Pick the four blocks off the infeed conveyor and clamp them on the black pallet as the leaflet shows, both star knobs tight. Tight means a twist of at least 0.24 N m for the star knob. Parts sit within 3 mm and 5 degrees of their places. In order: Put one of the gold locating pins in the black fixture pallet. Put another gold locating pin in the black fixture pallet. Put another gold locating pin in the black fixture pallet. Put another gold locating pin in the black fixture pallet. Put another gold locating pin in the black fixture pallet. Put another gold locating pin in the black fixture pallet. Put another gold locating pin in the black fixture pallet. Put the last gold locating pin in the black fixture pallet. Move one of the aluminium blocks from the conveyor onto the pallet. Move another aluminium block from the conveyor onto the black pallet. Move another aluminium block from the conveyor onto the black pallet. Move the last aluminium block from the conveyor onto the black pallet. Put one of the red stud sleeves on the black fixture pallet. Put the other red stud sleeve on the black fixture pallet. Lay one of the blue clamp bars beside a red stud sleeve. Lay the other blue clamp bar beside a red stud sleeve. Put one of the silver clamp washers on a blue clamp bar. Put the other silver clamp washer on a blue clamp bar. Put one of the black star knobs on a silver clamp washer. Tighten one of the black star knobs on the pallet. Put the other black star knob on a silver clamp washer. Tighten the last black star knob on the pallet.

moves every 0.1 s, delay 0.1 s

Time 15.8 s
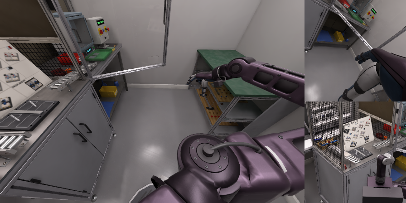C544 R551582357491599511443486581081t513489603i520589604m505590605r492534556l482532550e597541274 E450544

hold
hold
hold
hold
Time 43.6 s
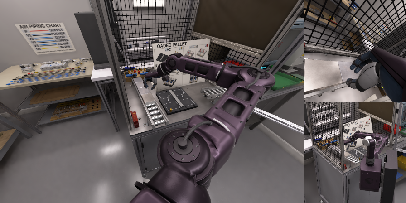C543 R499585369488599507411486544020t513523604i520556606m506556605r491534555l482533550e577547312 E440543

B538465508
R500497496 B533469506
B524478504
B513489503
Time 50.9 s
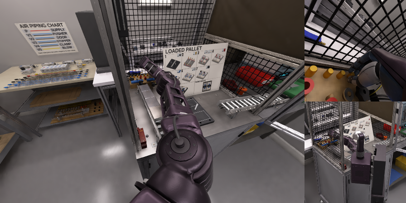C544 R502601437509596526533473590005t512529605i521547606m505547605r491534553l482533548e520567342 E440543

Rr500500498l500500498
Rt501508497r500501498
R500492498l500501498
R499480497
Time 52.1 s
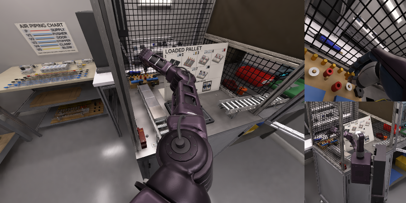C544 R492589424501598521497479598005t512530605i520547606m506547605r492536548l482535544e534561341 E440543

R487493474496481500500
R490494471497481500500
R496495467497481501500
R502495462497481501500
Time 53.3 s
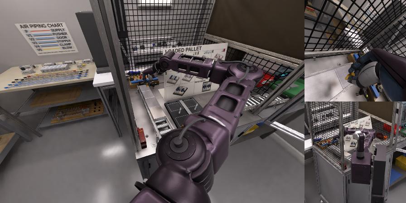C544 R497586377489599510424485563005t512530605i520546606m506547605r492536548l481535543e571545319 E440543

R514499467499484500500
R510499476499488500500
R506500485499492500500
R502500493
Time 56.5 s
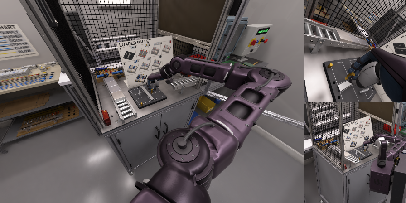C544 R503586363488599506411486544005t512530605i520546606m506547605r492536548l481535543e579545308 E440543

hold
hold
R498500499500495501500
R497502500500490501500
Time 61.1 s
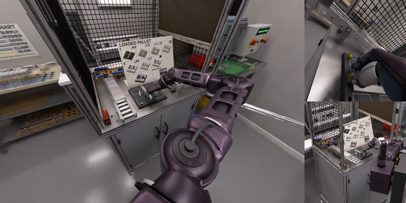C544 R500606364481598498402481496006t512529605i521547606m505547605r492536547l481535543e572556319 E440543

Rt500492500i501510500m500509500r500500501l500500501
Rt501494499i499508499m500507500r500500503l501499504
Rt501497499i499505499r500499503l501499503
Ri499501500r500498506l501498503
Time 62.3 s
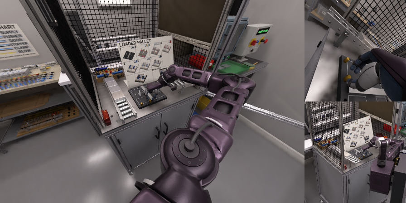C544 R500599364481598499402481498020t513523604i520555605m506556605r492534556l482533550e573555317 E440543

R498471502500511498500
R499480503500515499500
R499487504500516499500
R499490504500516498500
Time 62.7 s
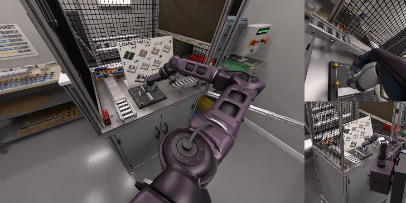C544 R500590366484599502403483518020t513523604i520555605m506556605r492534556l482533550e575551315 E440543

R499492505501516498500
R499493504501515499500
R499493503500513499500
R499494502500510499500
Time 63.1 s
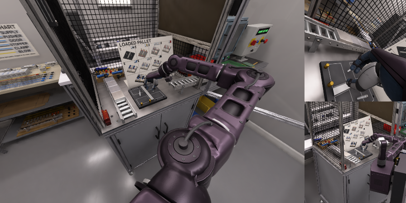C544 R500586368487599506409486539020t513523604i520555605m506556605r492534556l482533550e576547313 E440543

R499497501500506499500e500500500
hold
hold
R498500499500500500500
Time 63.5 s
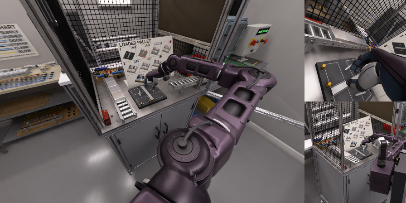C544 R501586369488599506411486544020t513523604i520555605m506556605r492534556l482533550e576547313 E440543

hold
hold
B503499502
B513494509
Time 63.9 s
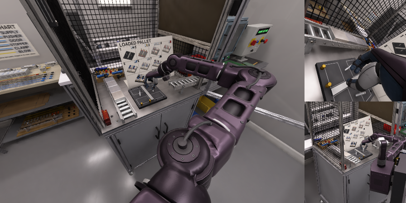C544 R500586369488599506411486544020t513523604i520555605m506556605r492534556l482533550e576547313 E440543

B526488518
B538484527
B547480533
B552478536
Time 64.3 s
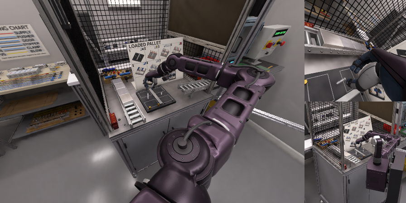C543 R500586369487599506411486544020t513523604i520555605m506556605r492534556l482533550e578547311 E440543

B553478537
B550479535
B543482530
B533486523
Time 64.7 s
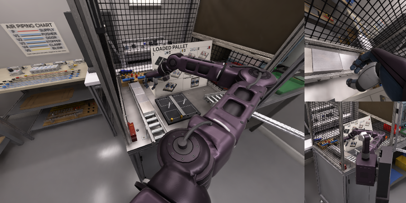C544 R500586368488599506411486544020t513523604i520555605m506556605r492534556l482533550e579547309 E440543

B520491514
hold
hold
R502498497
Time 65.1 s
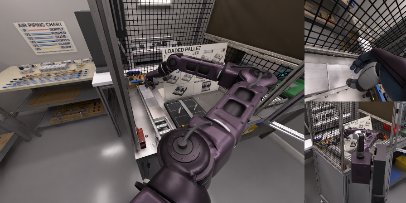C544 R500585368488599506411486544020t513523604i520555605m506556605r492534556l482533550e577547312 E440543

hold
hold
hold
hold
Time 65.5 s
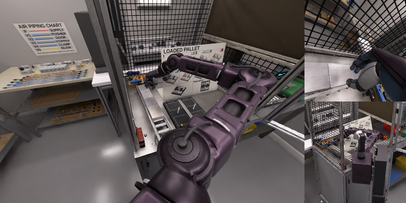C544 R500586369488599506411486544020t513523604i520555605m506556605r492534556l482533550e576547313 E440543

hold
hold
hold
R494500508500505500500
R489500517500510500500
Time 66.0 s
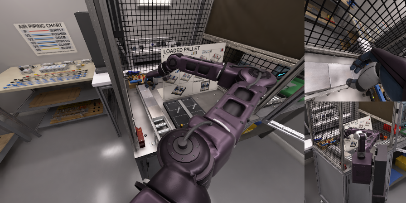C544 R500586369488599506411486544020t513523604i520555605m506556605r492534556l482533550e576547313 E440543

R484500524500515500500
R482500529500518500500
R481500532501518500500
R481500533501519500500
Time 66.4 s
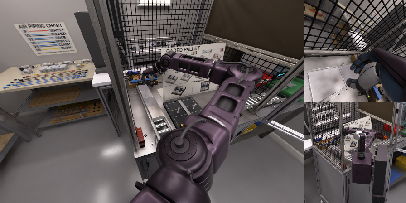C544 R495586379489599508422487561020t513523604i520555605m506556605r492534556l482533550e570546320 E440543

R481500535501519500500
R482500538501519500500
R483500541501519500500
R484501543501519500500
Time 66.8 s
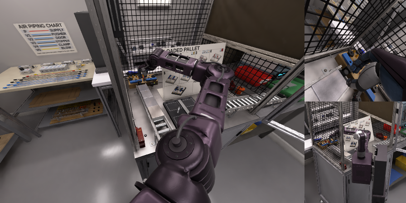C544 R488586395492599511442486580020t513523604i520555605m506556605r492534556l482533550e558552330 E440543

R488502541501519500500
R494503539502520500500
R500505534504520500500
R506506530504519500500
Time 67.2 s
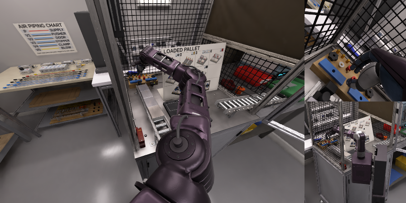C544 R484588415495599513471486595020t513523604i520555605m506556605r492534556l482533550e538561340 E440543

R511508527504518500500
R514509524505518500500
R515509522505518499500
R515508521505518499500
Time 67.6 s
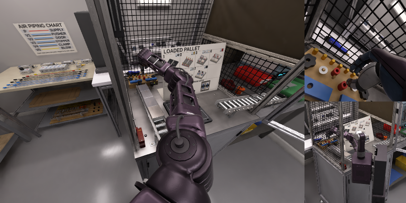C544 R488591426499598519494481598020t513523604i520555605m506556605r492534556l482533550e531563341 E440543

R511506517504514500500
R508504512503510500500
R505501505
R502500500501502500500
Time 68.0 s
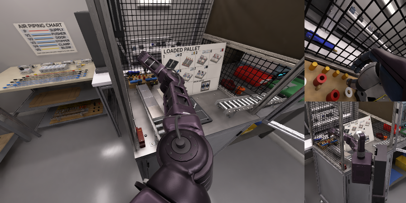C544 R494594434503597523514477596020t513523604i520555605m506556605r492534556l482533550e523564342 E440543

hold
hold
hold
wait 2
R501498498
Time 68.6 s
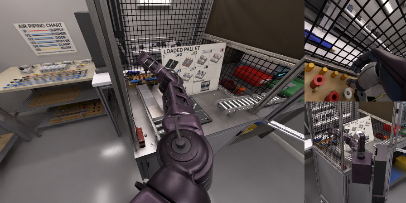C544 R494595434504597524516476596020t513523604i520555605m506556605r492534556l482533550e523564342 E440543

hold
hold
hold
R499504502
R497509505
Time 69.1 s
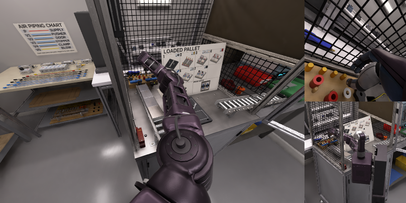C544 R494594434504597524516476596020t513523604i520555605m506556605r492534556l482533550e523564342 E440543

R497511504
R499510502
R500509500
R500508498
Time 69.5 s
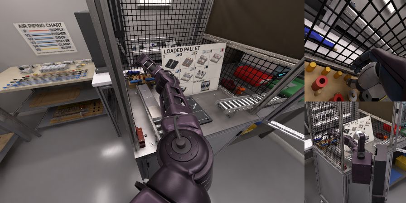C544 R494599436504597524516476596020t513523604i520555605m506556605r492534556l482533550e519566342 E440543

R500504498
hold
hold
Rt500504500i500495500m500495500
hold
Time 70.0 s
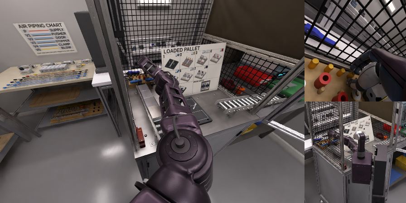C544 R494601437504597524516476596020t513523604i520555605m506556605r492534556l482533550e518567342 E440543

Rt500504500i500495500m500495500
Rt500504500i500495500m500494500
Ri500495500m500495500
Rt500504500i500495500m500494500
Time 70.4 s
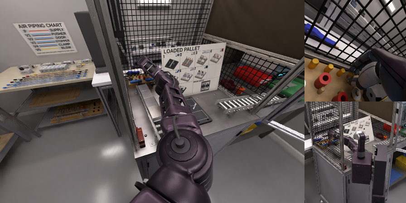C544 R494601437504597524516476596009t513528604i520550605m506550606r492534556l482533550e518567342 E440543

Rt500501500i500498500m500498500
Rt500505498i499497498m499498498r500500499l500500499
Rt501508497i499496498m499497498r500500497l500500498
Rt501507498i499497499
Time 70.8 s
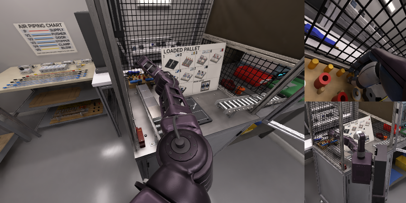C544 R494601437504597524516476596006t513528605i520547606m506547606r492534556l482533550e518567342 E440543

Rt501507498i499496499l501500498
Rr500500498l501500498
Ri499495498r500500498
hold
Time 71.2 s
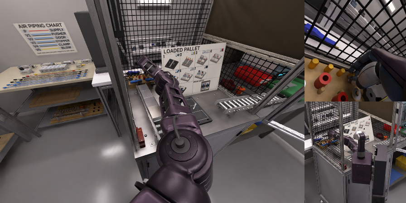C544 R494601437504597524516476596005t513529604i520548606m505546605r492533552l483533547e518567342 E440543

Rr500501498l500501499
R500497498
R500487497l500501499
R499476495500498500500t501507498r500501499l500501499e506488502
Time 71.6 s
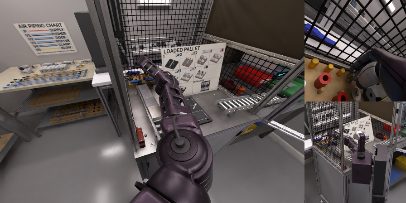C544 R494601436504597524516476596005t513529604i520547605m505546605r492534550l482534546e519566342 E440543

R494476488499493500500r500501499
R490481479497487499500r499501499l500501499
R488486474496483499500t501508498i499495499m500497499r499501498
R487489473496482500500t501509497i499494498l500500499
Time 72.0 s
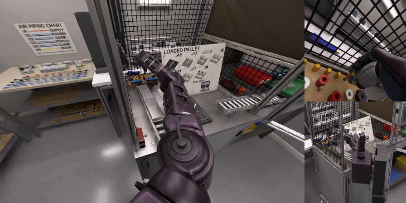C544 R491593432502597522506478597005t513529604i520547605m505546605r492535549l482535545e525563342 E440543

R487491472496482500500l500500499
R488492470496482500500l500500499
R492492468496482500500r500501499
R497493466497482500500
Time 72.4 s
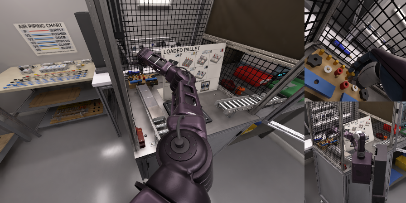C544 R485588419497599516477483596004t512530604i521547605m505546605r491536548l482535543e538560339 E440543

R502494461498481500500
R507496458498481500500
R512497455499481500500
R515498455499482500500e539481478
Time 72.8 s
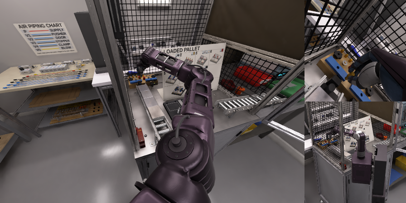C544 R485587404494599513454486588004t512530604i521547605m505546605r491536547l482535543e550556335 E440543

R517499456499481500500e537483475
R517499458499481501500
R517499460499481501500
R517499462499482500500
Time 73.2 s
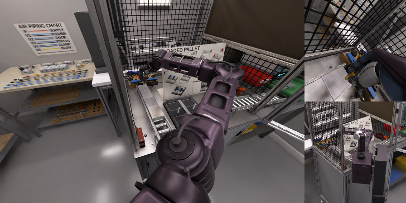C544 R492586385491599511432485572004t512530604i521547605m505546605r491536547l482535543e566547324 E440543

R517499463499482500500
R515499465499483500500
R512500472499486500500
R508500481499490500500
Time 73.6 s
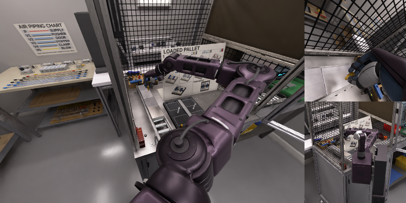C544 R499586369488599508416486552004t512530604i521547605m505546605r491536547l482535543e576544313 E440543

R504500490
hold
R499499499500499500500
hold
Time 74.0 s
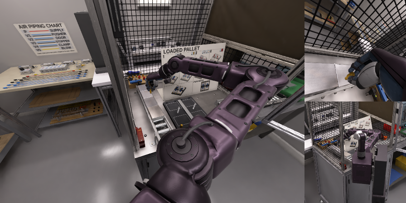C544 R501586364487599506412486545004t512530604i521547605m505546605r491536547l482535543e578544310 E440543

Ri498493498
hold
hold
R498500500
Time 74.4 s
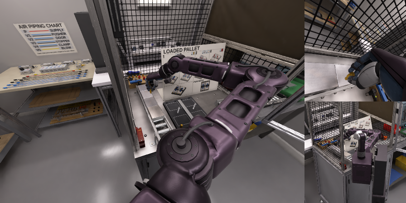C544 R501586364487599506411486544004t512530604i520547606m505546605r491536547l482535543e578544310 E440543

R497501500
hold
hold
hold
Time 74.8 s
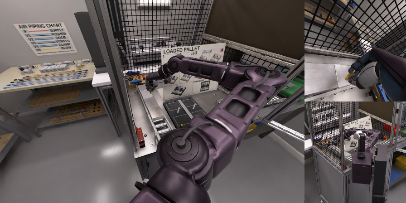C544 R501586364487599506411486544004t512529604i520547606m505545605r491536547l482535543e578544310 E440543

B497501497
B487505488
B473510476
B460514465
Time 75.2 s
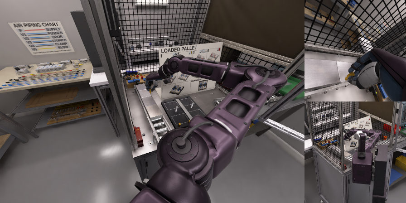C544 R501587364488599506411487544004t512529604i520547606m505545605r491536547l482535543e578544310 E440543

B452518456
B447520452
R499499499 B447520452
B451518456
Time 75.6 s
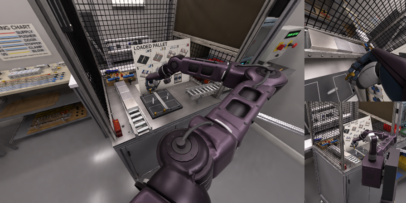C544 R500586364487599506411486544004t512529604i520547606m505545605r491536547l482535543e578544310 E440543

B460515463
B471511474
B485505486
hold
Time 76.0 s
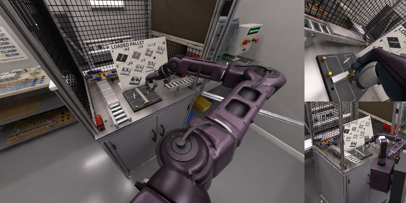C543 R500586365487599507411485544004t512529604i520547606m505545605r491536547l482535543e576544313 E440543

hold
hold
hold
Rt503509498i498493497
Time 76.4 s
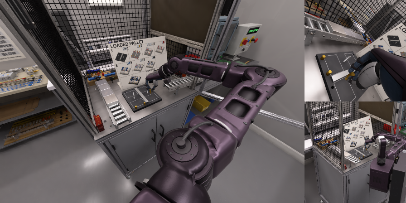C544 R501586364487599506411486544004t512529604i520547606m505545605r491536547l482535543e578544310 E440543

hold
hold
hold
hold
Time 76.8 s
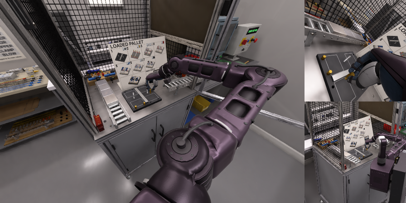C544 R501586364487599506411486544004t513529605i520547606m505545605r491536547l482535543e578544310 E440543

R499500499500499500500
R499500499500496500500
R499501500500492500500
R499503500500488501500
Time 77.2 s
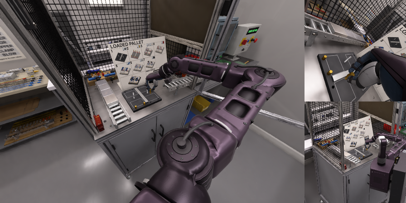C544 R501586364487599506409486540004t513529605i520547606m505545605r491536547l482535543e578545310 E440543

R499503500500485501500
R500503500500484501500t501509497m500499499
R499503500500483501500
R499503500500483501500
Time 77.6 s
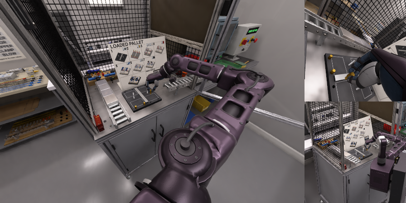C544 R501588364484599503403484519004t513529605i520547606m505545605r491536547l482535543e577549313 E440543

R499505500500484501500
R499510500501485501500
R499517499501487501500
R499521499500493500500
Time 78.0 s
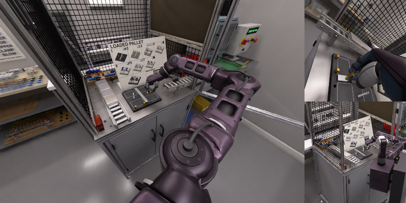C544 R501591365482598499402482495004t512529604i520547606m505546605r491536547l482535543e574553317 E440543

R499523500
R500522499500499500500
R500518499
R499510500
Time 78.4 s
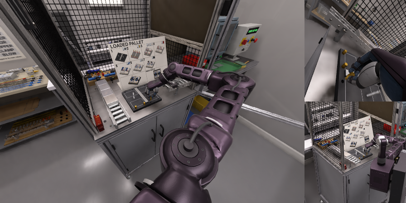C544 R501602365482598498402482490004t512529604i520547606m505546605r491536547l482535543e572555319 E440543

hold
hold
hold
R500500499500500498500
R500500499501500497500
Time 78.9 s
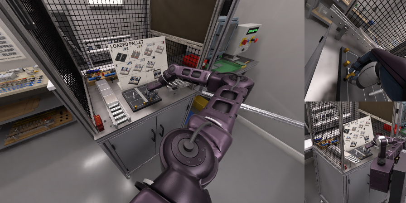C544 R501603365482598498402482490004t512529604i520547606m505546605r491536547l482535543e572555319 E440543

R499500499
R499501499
hold
hold
